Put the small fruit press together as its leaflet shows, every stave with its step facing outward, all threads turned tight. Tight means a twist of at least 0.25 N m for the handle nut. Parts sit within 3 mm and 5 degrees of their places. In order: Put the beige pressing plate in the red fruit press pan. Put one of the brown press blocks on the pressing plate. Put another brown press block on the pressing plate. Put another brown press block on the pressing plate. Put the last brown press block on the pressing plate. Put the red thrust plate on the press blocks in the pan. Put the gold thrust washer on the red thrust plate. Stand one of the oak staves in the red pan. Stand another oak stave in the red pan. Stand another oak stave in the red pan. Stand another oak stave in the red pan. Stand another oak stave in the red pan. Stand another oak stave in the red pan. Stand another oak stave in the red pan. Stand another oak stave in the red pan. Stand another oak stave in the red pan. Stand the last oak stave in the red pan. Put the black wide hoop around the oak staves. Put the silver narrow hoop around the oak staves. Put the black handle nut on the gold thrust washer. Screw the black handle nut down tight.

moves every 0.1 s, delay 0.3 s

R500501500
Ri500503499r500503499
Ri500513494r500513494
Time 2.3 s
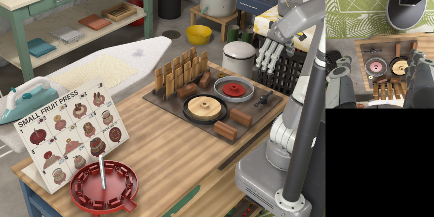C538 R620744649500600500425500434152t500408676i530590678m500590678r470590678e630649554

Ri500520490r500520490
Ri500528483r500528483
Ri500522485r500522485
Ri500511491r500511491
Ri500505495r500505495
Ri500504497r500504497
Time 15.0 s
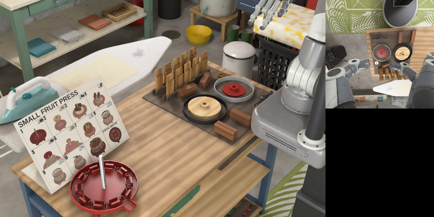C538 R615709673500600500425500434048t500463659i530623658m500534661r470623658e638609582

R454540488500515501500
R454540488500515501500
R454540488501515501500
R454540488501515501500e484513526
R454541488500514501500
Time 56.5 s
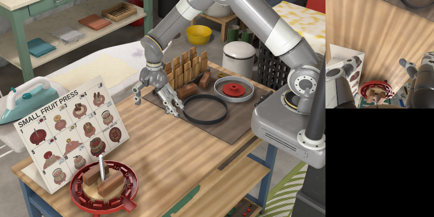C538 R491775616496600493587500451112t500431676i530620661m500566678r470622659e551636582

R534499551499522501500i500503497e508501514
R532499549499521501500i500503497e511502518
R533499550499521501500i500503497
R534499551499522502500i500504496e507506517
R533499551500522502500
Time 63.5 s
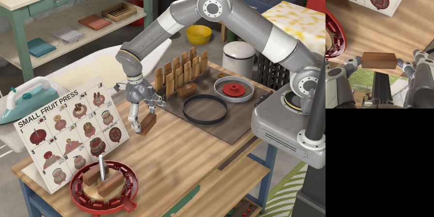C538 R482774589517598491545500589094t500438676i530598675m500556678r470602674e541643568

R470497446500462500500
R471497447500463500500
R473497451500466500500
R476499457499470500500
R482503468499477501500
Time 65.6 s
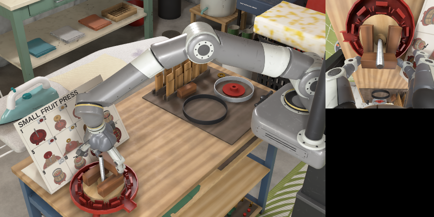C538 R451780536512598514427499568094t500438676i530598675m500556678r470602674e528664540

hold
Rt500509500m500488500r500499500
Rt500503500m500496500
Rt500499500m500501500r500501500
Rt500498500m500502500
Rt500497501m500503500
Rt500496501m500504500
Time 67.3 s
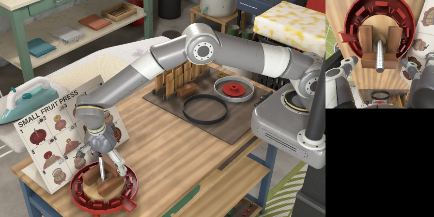C538 R450781536512598514427499568121t500426676i530623658m500571678r470619662e527665540

hold
hold
R500496500
R500489500
R501480501
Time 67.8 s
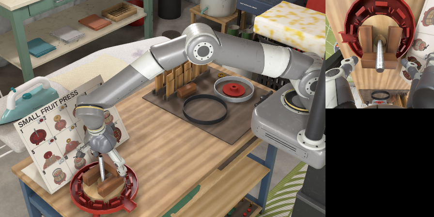C538 R450781536512598514427499568121t500427676i530624657m500571678r470624658e527665540

R502474503t500504500m500497500
R505479510499503500500t500502500r500499501
R509489519499506500500t500506501i500496504m500491501r500496503
R515499531499510500500t500500501i500501500m500499500r500500499
R520505539499513501500t500504501i500498502m500494501r500499501e508482525
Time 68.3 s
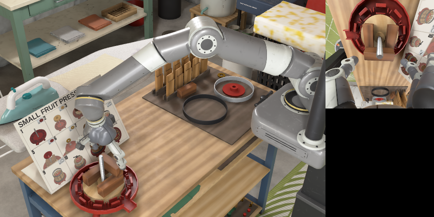C538 R451771537511598514427499569118t500428676i530624657m500570678r470625657e529659541

R524508548499516501500t500500499i500502498m500502499r500503498
R527508554499518501500t500502500i500501499m500496500r500501500
R528509556499518501500t500500499i500502498m500503499r500501499
R529509555499518502500i500503497
R529510555499518502500i500503497
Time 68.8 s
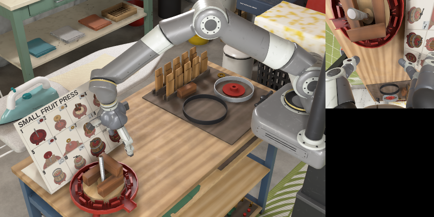C538 R462772557513599509446499584110t500431676i530623659m500565679r470624657e534649552

R528509555499518501500t500499500m500501500
R528509556499518501500
R528510555499518502500
R528510555500518502500
R528509555500518502500
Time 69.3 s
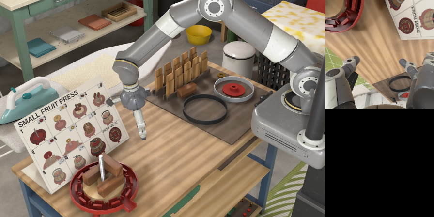C538 R478777588512599503478499598112t500431676i530622659m500567678r470625657e541643567

R528509555500517502500
R529509556500518502500
R529510555500518502500
R528510554501518502500
R528509555501518502500e513507530
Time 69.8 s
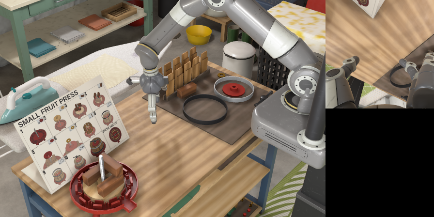C538 R494781618508600499513500599113t500430676i530622659m500567678r470625657e547642583

R528509555501518502500e513509531
R529510555501518502500e513511529
R528510554501518502500e512513527
R528510555502518501500e513514527
R528509554502517501500e513515526
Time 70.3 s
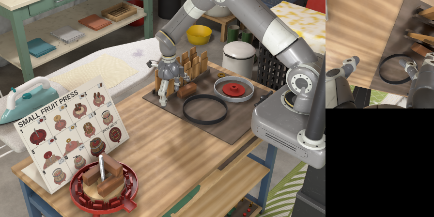C538 R510786649504600497547500588113t500430676i530622659m500567678r470625657e553646599

R527509551502516502500
R524509545502515502500
R518511535501512501500
R512514524501508501500
R506514513501504500500
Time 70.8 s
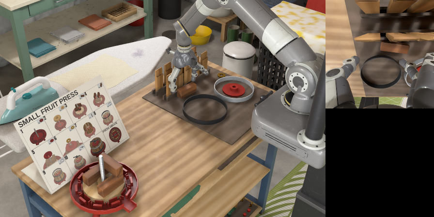C538 R526791678501600499573500568113t500430676i530622659m500567678r470625657e560655614

R503512505
R500507500
hold
hold
R500501500
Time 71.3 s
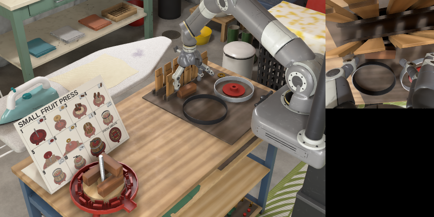C538 R531797687500600499580500560113t500430676i530622659m500567678r470625657e563663621

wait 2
R500505501500498501500
R500510502500497501500
R500515502500497500500
R500518502t500505500i500502498m500496500
R500517501501499500500t500513500m500488500
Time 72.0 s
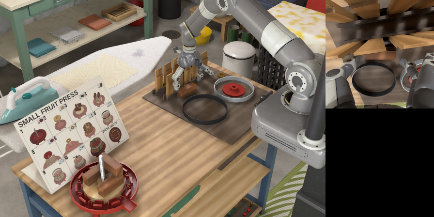C538 R530798687500600500580500561113t500430676i530622659m500567678r470625657e563664621

R500512500m500488500
R500506500i500503497m500490500
R500502500t500495500m500498500
Rt500499500i500502498m500492500r500496503
Rt500504501i500498502m500486500r500493506
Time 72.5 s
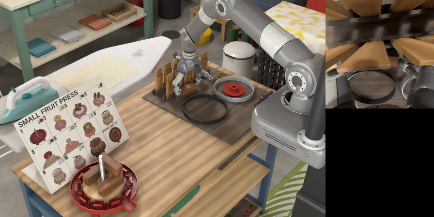C538 R530806688500600500577500564097t500439676i530621660m500559678r470625657e562669623

Rt500508501i500494505m500486500r500493506
Rt500511500i500492506m500483499r500492506
Rt500513500i500492506r500492506
Ri500494504r500492506
Rt500512500i500494504r500492505
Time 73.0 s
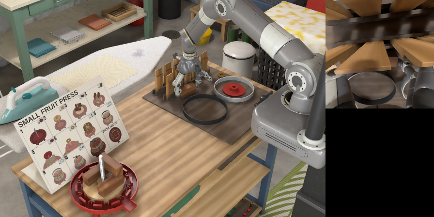C538 R530806688500600500577500564095t500436676i530618663m500555678r470619661e562669623

Rt500511500i500495503r500492505
R500500500i500495503r500492505
R500496500i500496502r500492505
R500490500i500496502r500493504
R500479500i500496502r500496502
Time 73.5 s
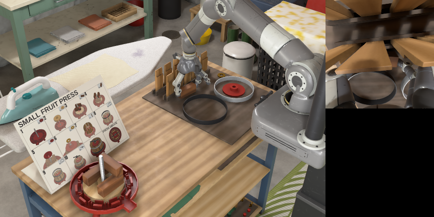C538 R530806688500600500577500564094t500437676i530608670m500555678r470608669e562669623

R500469500i500495502
R499458498r500498500
R497453494499498500500i500496502r500498501
R492457485499495500500i500496502r500497501
R487466475499493499500
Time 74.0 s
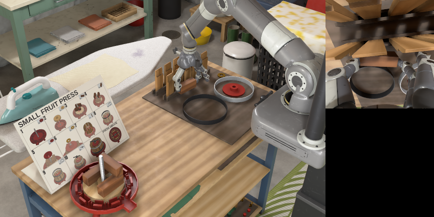C538 R530797688500600501577500564094t500437676i530601674m500555678r470599675e563663621

R480478463500489499500
R475486453500486499500
R472491448499485500500
R472492448499485500500
R472493448500485499500e494484476
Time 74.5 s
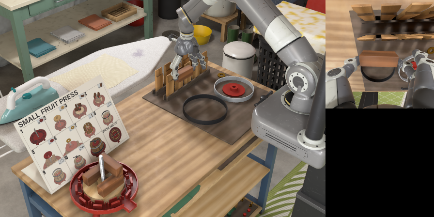C538 R526777680499600500571500570094t500437676i530596676m500555678r470595676e564646610

R471493446500484499500e495486476
R471493446499484500500e494488476
R472492447499485500500
R472492448499485500500
R472493448499485500500
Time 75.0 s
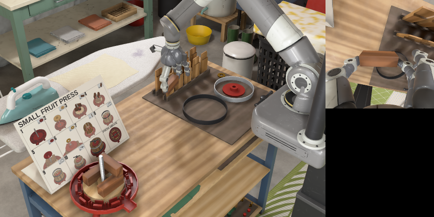C538 R508771648500600501545499589095t500437676i530595676m500555678r470595676e560636596

R472493448500485500500
R472492447500484500500
R472492447499484500500
R472493448499485500500
R472493448500485500500
